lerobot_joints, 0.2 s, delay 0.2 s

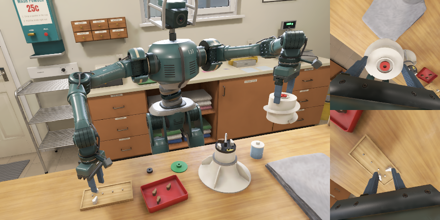R joints 91 63 -114 69 -81 70 -50, 487 -497 933, -2 0 -100, 81 -58 -1, 36. L joints 100 35 -83 68 93 -105 -124, 561 246 1170, 0 1 -100, 37 -93 -1, 93. Torso joints 474. Base. Camera 1155 -410 1508, -87 26 -43, 32 95 -7
{"right_j1.pos": 91.4, "right_j2.pos": 62.7, "right_j3.pos": -114.0, "right_j4.pos": 68.7, "right_j5.pos": -80.8, "right_j6.pos": 70.0, "right_j7.pos": -50.2, "right_grip.pos": 33, "left_j1.pos": 100.2, "left_j2.pos": 35.0, "left_j3.pos": -82.7, "left_j4.pos": 68.4, "left_j5.pos": 92.6, "left_j6.pos": -105.3, "left_j7.pos": -124.0, "left_grip.pos": 84, "t1.pos": 474.3, "forward.pos": 0.0, "left.pos": 0.0, "turn_left.pos": 0.0}

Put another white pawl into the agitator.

{"right_j1.pos": 85.5, "right_j2.pos": 62.0, "right_j3.pos": -113.2, "right_j4.pos": 60.8, "right_j5.pos": -78.2, "right_j6.pos": 66.2, "right_j7.pos": -57.6, "right_grip.pos": 33, "left_j1.pos": 100.2, "left_j2.pos": 35.1, "left_j3.pos": -82.7, "left_j4.pos": 68.5, "left_j5.pos": 92.6, "left_j6.pos": -105.4, "left_j7.pos": -123.9, "left_grip.pos": 77, "t1.pos": 474.4, "forward.pos": -0.1, "left.pos": 0.0, "turn_left.pos": 0.0}
